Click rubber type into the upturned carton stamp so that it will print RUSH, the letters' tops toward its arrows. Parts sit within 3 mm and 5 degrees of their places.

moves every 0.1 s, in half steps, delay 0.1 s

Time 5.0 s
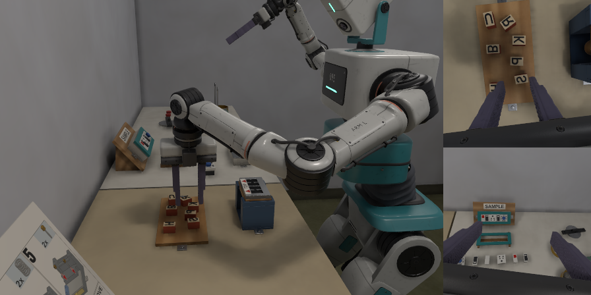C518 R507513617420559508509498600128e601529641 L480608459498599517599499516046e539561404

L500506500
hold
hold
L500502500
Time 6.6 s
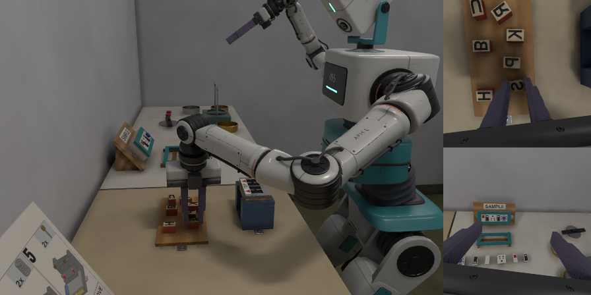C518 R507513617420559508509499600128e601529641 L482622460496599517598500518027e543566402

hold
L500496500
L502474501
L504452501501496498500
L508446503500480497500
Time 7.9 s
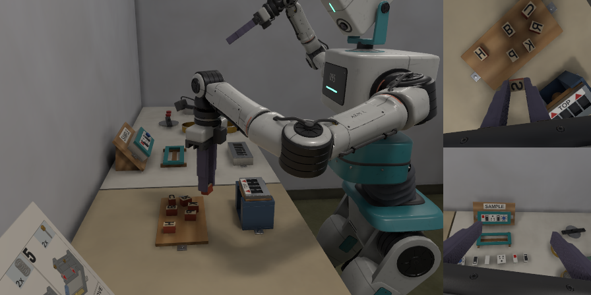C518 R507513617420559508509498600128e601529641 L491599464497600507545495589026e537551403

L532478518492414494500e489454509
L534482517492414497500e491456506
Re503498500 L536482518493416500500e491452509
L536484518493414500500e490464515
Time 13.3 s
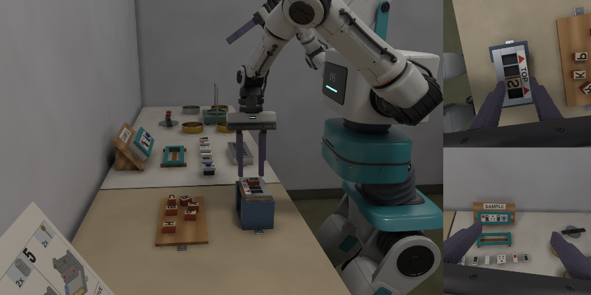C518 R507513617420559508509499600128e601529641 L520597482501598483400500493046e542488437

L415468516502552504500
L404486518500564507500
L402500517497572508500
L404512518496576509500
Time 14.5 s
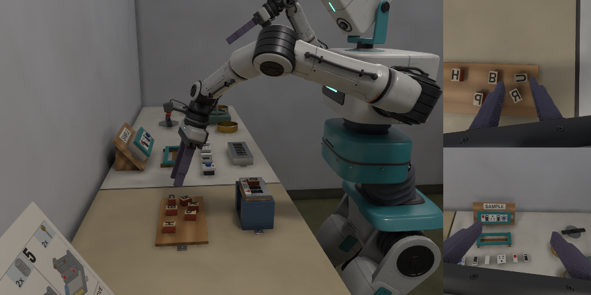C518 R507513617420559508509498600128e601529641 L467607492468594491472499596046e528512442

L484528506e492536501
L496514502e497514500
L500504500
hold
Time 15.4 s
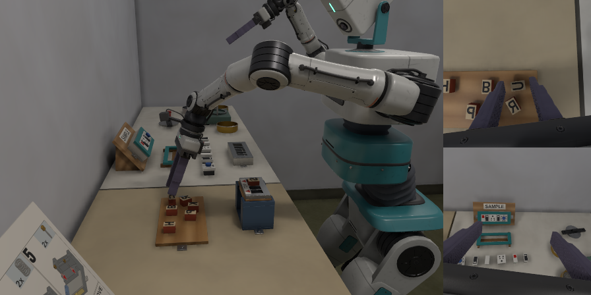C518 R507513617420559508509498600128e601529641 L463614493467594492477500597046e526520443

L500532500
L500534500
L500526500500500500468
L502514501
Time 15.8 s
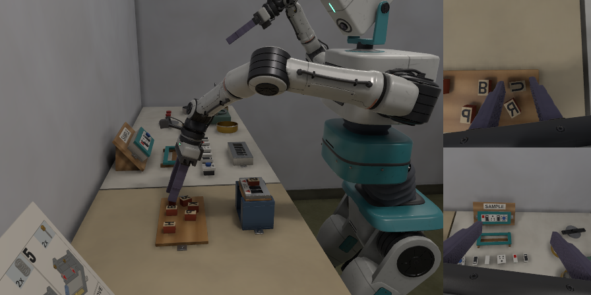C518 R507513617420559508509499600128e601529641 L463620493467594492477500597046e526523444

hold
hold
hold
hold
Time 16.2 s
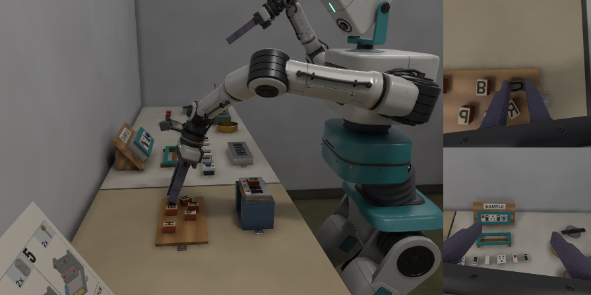C518 R507513617420559508509498600128e601529641 L463621493467594492477500597027e525524444

L500496500
L503474500
L508450499500496500500
L522432493502484497500
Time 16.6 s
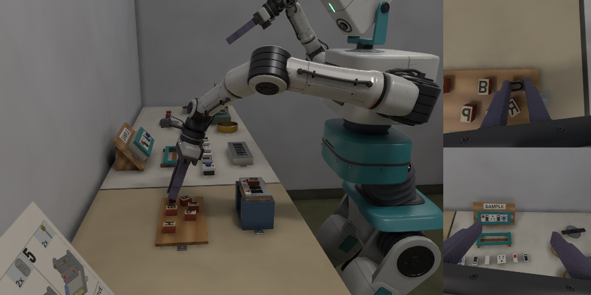C518 R507513617420559508509498600128e601529641 L463618493466594492477500597026e526522444

L536422487505468493500
L556422483506450492500
L574430479504438491500
L585442474503430492500e523442495
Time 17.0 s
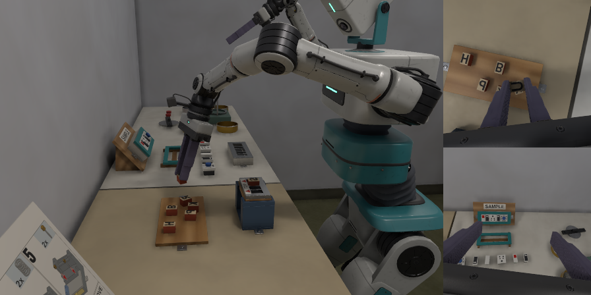C518 R507513617420559508509499600128e601529641 L473601490473595487450498587026e529511440

L590456473500426493500
L594468471497424493500
L596476472496424495500
L600486470494424498500
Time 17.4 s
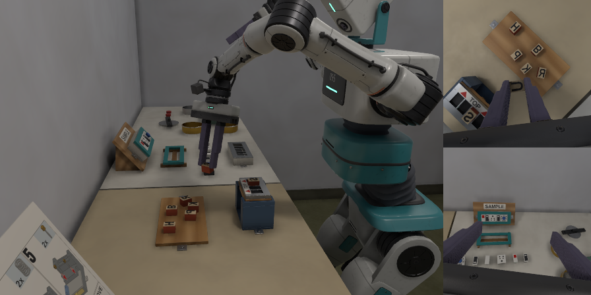C518 R507513617420559508509499600128e601529641 L493592484487596477412500547026e534500439

L602494470491428499500
L597502471490440500500
L589510472490452500500
L571516479493470500500e513480502
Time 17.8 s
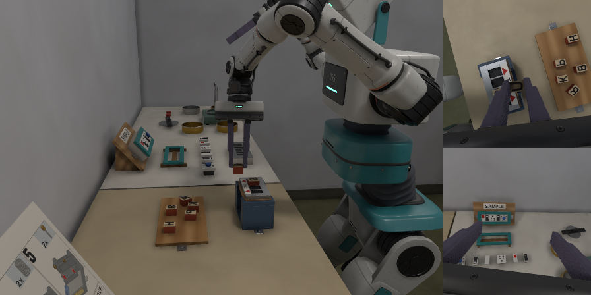C518 R507513617420559508509499600128e601529641 L512591478499595469400500505026e539492438

L552518485498486499500e512484504
L527516492498494499500
L508510499
L500506500
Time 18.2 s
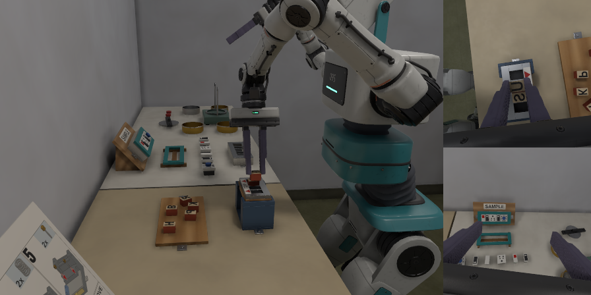C518 R507513617420559508509498600128e601529641 L523594475503594466401500489026e541489439

hold
hold
hold
L499514502e500500507
L499526502502500501500e498502513
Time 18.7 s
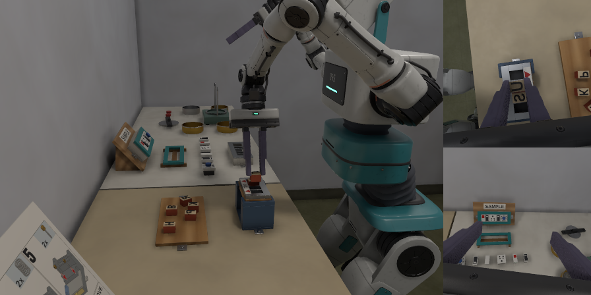C518 R507513617420559508509498600128e601529641 L523595475504594466401500490026e541490439

L499526502e498502513
L500520500e497502510
L500518500e498502513
L500518500e498502513
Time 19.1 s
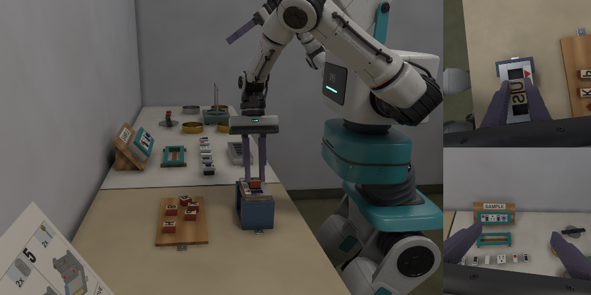C518 R507513617420559508509499600128e601529641 L523600475503594466401500489028e540490442

L500518500e499502512
L500516500e497502510
L500520500501500498500e496506509
L500524500e494508508
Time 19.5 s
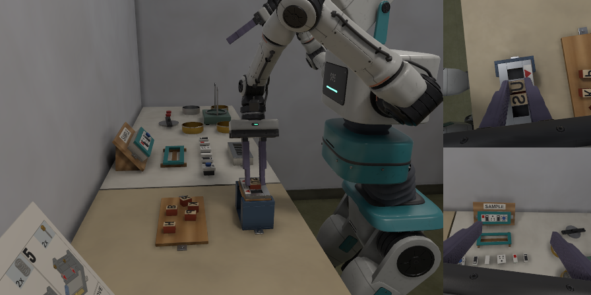C518 R507513617420559508509499600128e601529641 L523602475503594465401499490029e540490445

hold
L498524499
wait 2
L498514499501500498510
L500504500501500498514
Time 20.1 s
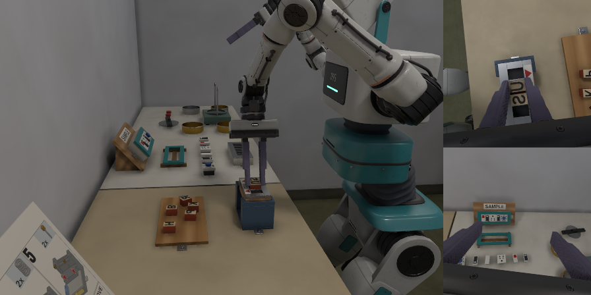C518 R507513617420559508509499600128e601530641 L523602475503594466401499489029e540490445

L500502500
hold
hold
hold
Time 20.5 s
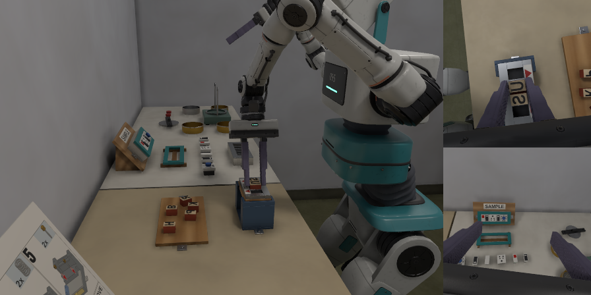C518 R507513617420559508509498600128e601529641 L523602475503594466401500490043e541490445

hold
L498496499500500500503
L492478497
L482458494502500501500
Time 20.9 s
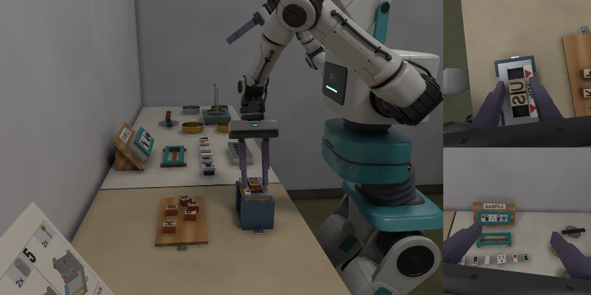C518 R507513617420559508509499600128e601529641 L523602475504594466401500490046e540490445

L456450483507500500500
L425452471512502501500
L402472462516502502500
L392494458519502501500
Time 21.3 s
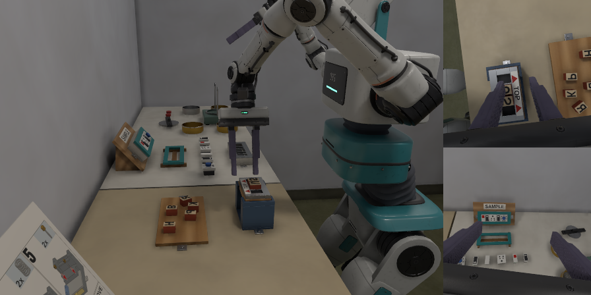C518 R507513617420559508509499600128e601530641 L516593473503595470401500490046e543487436

L390516458520502502500e473562434
L390534458522504503500e465588428
L396550460522504503500e466592444
L403562463519502504500e471594462
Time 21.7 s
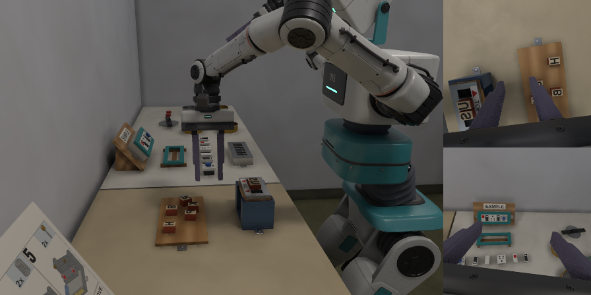C518 R507513617420559508509499600128e601529641 L490594463502599486400501492046e537501422

L418568471517502504500e475586480
L436570476512502504500
L454560485508500503500
L470546494
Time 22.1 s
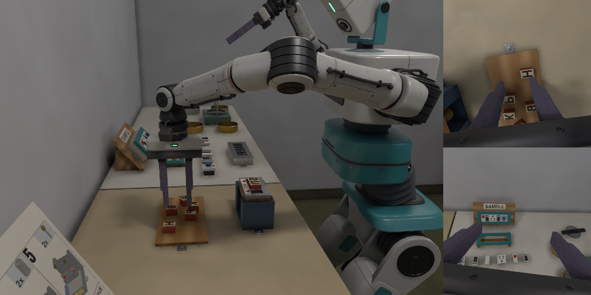C518 R507513617420559508509498600128e601529641 L473607456501600498400501493046e531519417

L483528500
L493514503
hold
L502502501
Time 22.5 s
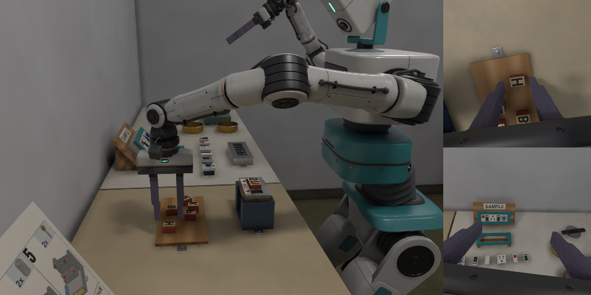C518 R507513617420559508509499600128e601529641 L467616454501600500400501493046e529525419

hold
hold
hold
L498514499
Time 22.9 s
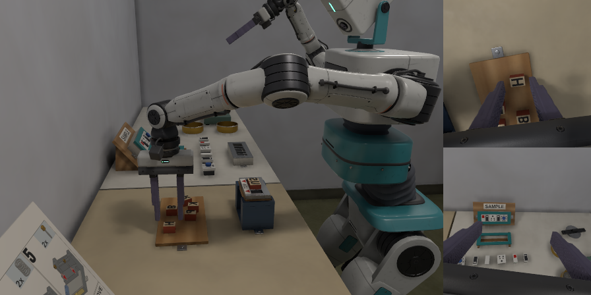C518 R507513617420559508509498600128e601529641 L468616454500600500400500493046e529524419

L498528499
L500532500
L500526500502500501468
L500514500
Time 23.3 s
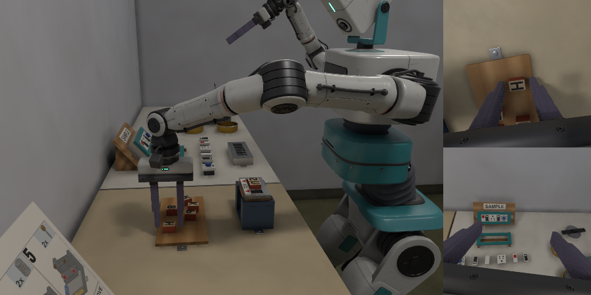C518 R507513617420559508509498600128e601529641 L467621454500600500400500493046e529527420

L500506500
hold
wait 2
L502496501
L503474502
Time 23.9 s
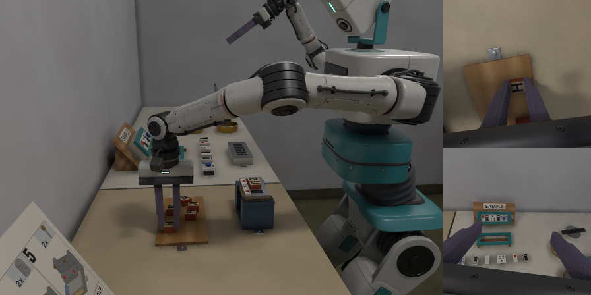C518 R507513617420559508509499600128e601529641 L467622454500600501400500493026e529528419

L505450503500504500500
L511440508500520500500
L521442512498542499500
L531444519498562499500
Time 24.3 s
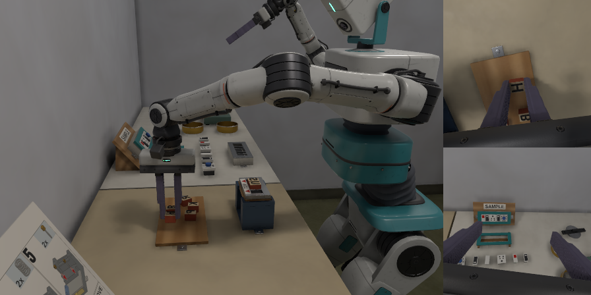C518 R507513617420559508509499600128e601529641 L469614455500600501400500500026e530523417

L539446525500576500500
L543452526500584500500
L543460526500586500500
L545468527501586498500
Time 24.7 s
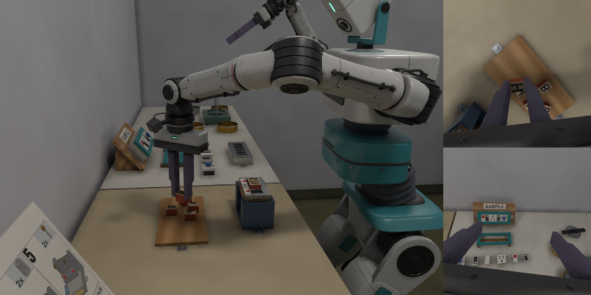C518 R507513617420559508509499600128e601529641 L477602460499600500415499552026e533516413

L543474526500586500500e510484490
L543478526500586500500e507488493
L544480528500586500500e506490495
L544484528501586498500
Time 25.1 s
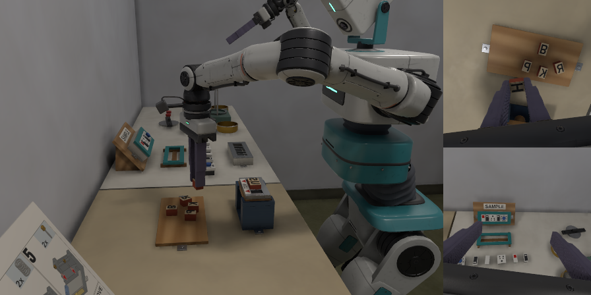C518 R507513617420559508509499600128e601529641 L486596466499600500464500593026e536513411

L545488527500586497500
L546490528498586499500
L547490531500588500500
L548492532500588500500
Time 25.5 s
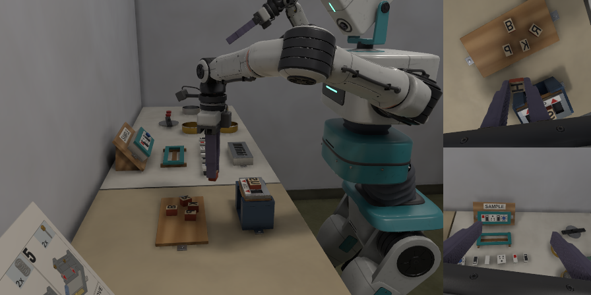C518 R507513617420559508509498600128e601529641 L496592472499600500529500596026e536512410

L551496531501586498500
L554500534501584498500e497498508
L558502536500582500500
L558506536500576500500
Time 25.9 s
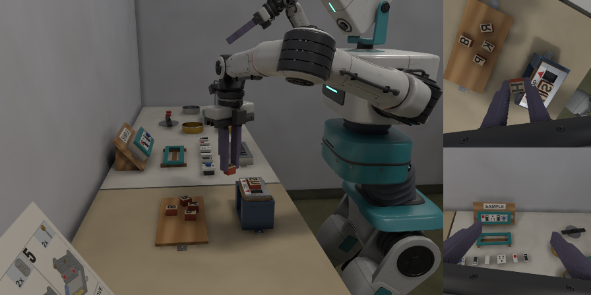C518 R507513617420559508509498600128e601529641 L507592479500600500582500558026e536513410

L556512535501564498500
L548514529501542498500
L537514524500522500500
L521512515
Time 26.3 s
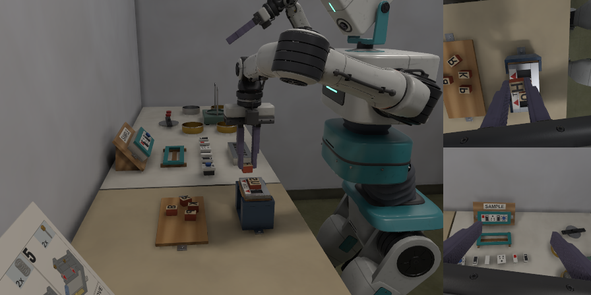C518 R507513617420559508509498600128e601529641 L519594486499600500599500514026e534513413

L507510505
L500506500501500498500
hold
L500500500
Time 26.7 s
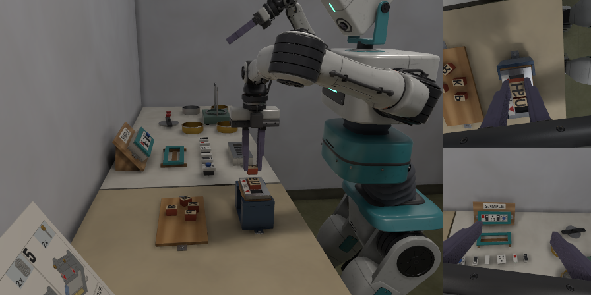C518 R507513617420559508509498600128e601529641 L522596488500600501599500510026e533514415

hold
hold
L498512499
L500524497
L501526498
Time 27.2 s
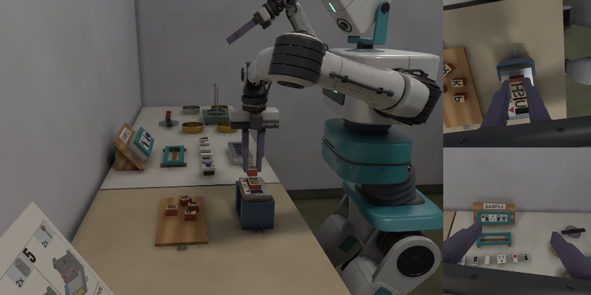C518 R507513617420559508509499600128e601529641 L522598488500600501599500510026e533515415

L500522500
L500518500
L500518500
L500518500
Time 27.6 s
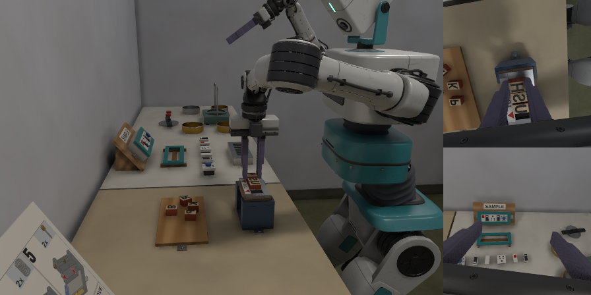C518 R507513617420559508509499600128e601529641 L522602488500600501599500510028e532517415

L500516500e498500506
L500522500
L500524500498500499500
L500526500
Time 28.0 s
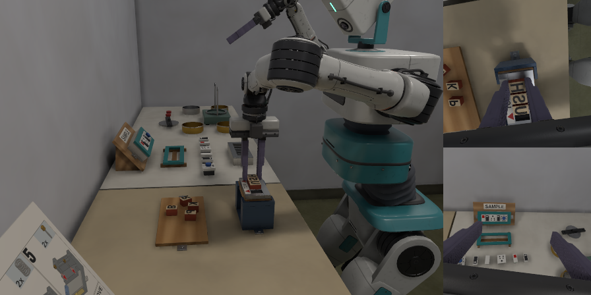C518 R507513617420559508509499600128e601529641 L522603488499600500599501510029e532517415

hold
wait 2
L500514500502500501510
L501504498502500501514
L500502500
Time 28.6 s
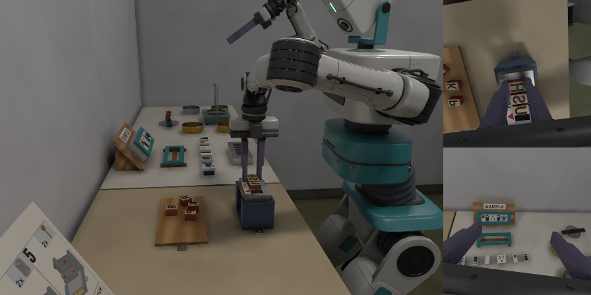C518 R507513617420559508509499600128e601530641 L522603488500600499599500510029e532517416

L500502500
hold
L498494499500500500503
L493474500
